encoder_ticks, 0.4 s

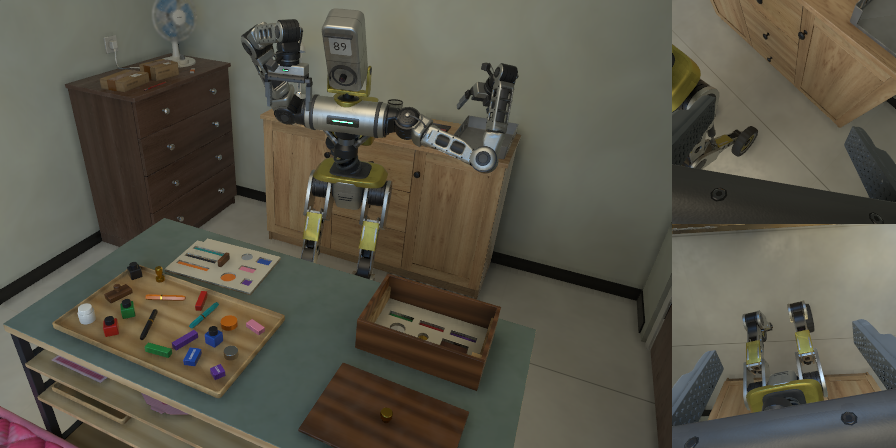R joints 156 15 -126 72 -29 103 -137, 390 -103 1246, 0 0 -100, 0 -100 0, 110. L joints 51 65 65 112 55 115 4, -103 443 1146, -53 -38 -76, -42 90 -15, 110. Torso joints 357. Base. Camera 1840 401 1747, -84 -20 -51, -25 97 4
3819,2219,616,2862,1717,3224,487,110,2625,2790,2789,3325,2678,3359,2095,110,357,0,0,2048

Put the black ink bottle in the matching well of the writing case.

3819,2219,616,2862,1718,3224,486,110,2889,2657,2750,3309,2764,3337,2245,110,357,0,0,2048
